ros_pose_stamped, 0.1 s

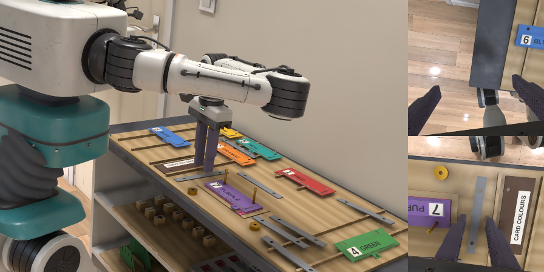R 337 -247 845, 0 0 -100, 34 94 0, 35. L 410 180 953, 0 0 -100, 0 -100 0, 128. Base. Camera -705 -971 1399, 76 54 -35, 61 -79 11
right_pose: {position: {x: 0.3365, y: -0.2470, z: 0.8450}, orientation: {x: 0.171, y: 0.985, z: 0.000, w: 0.000}}
right_gripper: {position: 0.0354}
left_pose: {position: {x: 0.4102, y: 0.1799, z: 0.9532}, orientation: {x: 1.000, y: 0.001, z: 0.001, w: 0.000}}
left_gripper: {position: 0.1280}
base: {forward: 0.0000, left: 0.0000, turn_left: 0.000}

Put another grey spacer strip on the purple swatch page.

right_pose: {position: {x: 0.3359, y: -0.2478, z: 0.8380}, orientation: {x: 0.171, y: 0.985, z: 0.000, w: 0.000}}
right_gripper: {position: 0.0264}
left_pose: {position: {x: 0.4101, y: 0.1798, z: 0.9530}, orientation: {x: 1.000, y: 0.001, z: 0.000, w: 0.000}}
